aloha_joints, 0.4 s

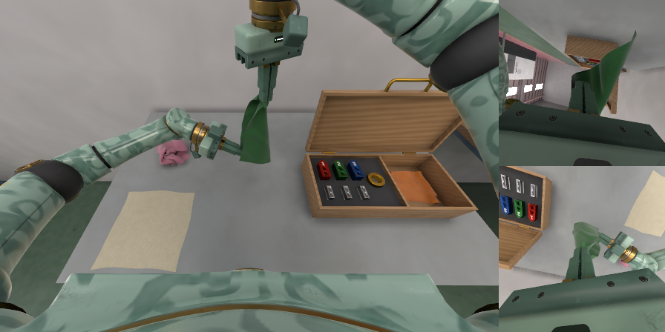R joints 105 14 -75 86 151 -138 -82, 456 -35 391, 0 -1 -100, -47 88 -1, 2. L joints 62 34 -72 82 -66 69 -103, 464 23 192, -21 -91 -36, 97 -23 1, 2. Torso joints 386. Base. Head 0 54. Camera 123 0 593, 58 0 -81, 0 -100 0
[1.082, 0.599, -1.256, 1.433, -1.157, 1.198, -1.789, 0.02, 1.833, 0.242, -1.318, 1.493, 2.638, -2.405, -1.425, 0.02, 0.386, 0.000, 0.000, 0.000, 0.001, 0.949]

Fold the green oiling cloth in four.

[1.192, 0.691, -1.318, 1.538, -1.271, 1.169, -1.597, 0.00, 1.815, 0.252, -1.312, 1.469, 2.613, -2.413, -1.541, 0.00, 0.386, 0.000, 0.000, 0.000, 0.000, 0.950]
